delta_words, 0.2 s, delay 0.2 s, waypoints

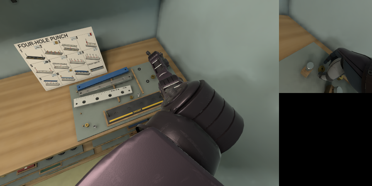R 150 683 600, -9 98 15, 87 0 49, 17, tips 13 19 104, 13 61 105, 5 37 62, -8 34 56, -17 33 50. Base. Head -48 60. Camera 718, 0 87 49, 100 0 0

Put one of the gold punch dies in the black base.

R down 7 tipaway 0 close 9t500506500i500494500m500500501l499500500 B500500500 E501500
